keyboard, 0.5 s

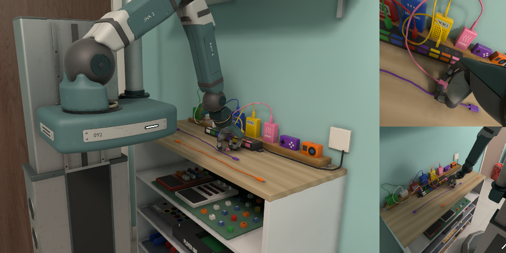R 140 378 1147, -21 95 23, 94 14 30, 4, tips 18 33 106, 18 60 107, 6 44 69. Base. Camera 376, 0 24 97, 100 -1 0

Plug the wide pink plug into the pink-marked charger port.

> d1 r9 x4 thumb 1 2 -1 index 1 -2 -1 middle 0 0 -5
